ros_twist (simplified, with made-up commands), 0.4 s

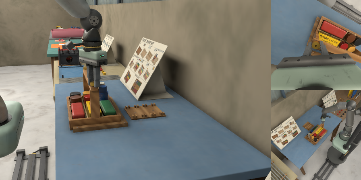R 405 54 176, 0 0 -100, -46 89 0, 28. Base. Camera 287 -946 441, 26 92 -28, 96 -27 0

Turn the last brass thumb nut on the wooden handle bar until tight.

twist: {linear: {x: 0.000, y: 0.000, z: 0.000}, angular: {x: 0.00, y: 0.00, z: -0.03}}
gripper: {position: 0.037}
cmd_vel: {linear: {x: 0.000, y: 0.000}, angular: {z: 0.000}}
